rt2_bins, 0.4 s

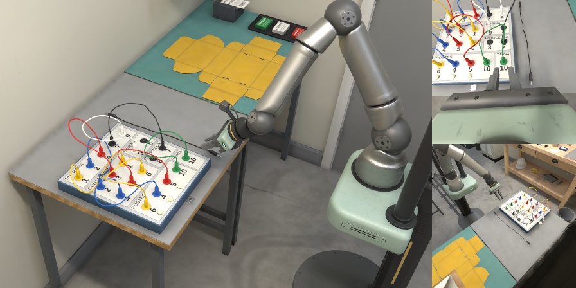R 543 199 133, 72 2 -69, 4 -100 1, 20. Camera -1 1363 1284, 30 -68 -67, -89 -45 6

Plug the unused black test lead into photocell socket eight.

0 129 109 135 125 186 126 209
